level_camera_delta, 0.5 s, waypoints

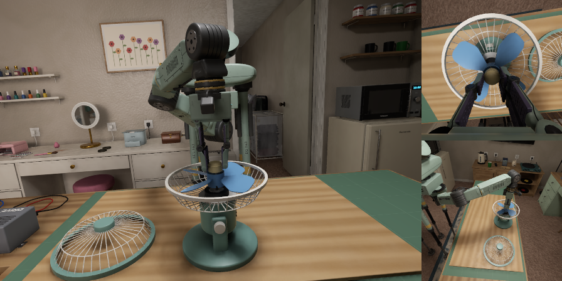R 0 148 485, 0 100 1, -100 0 10, 30. Base. Camera 366, -1 21 98, 100 6 0

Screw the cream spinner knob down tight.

R499500500500568501494 B500500500
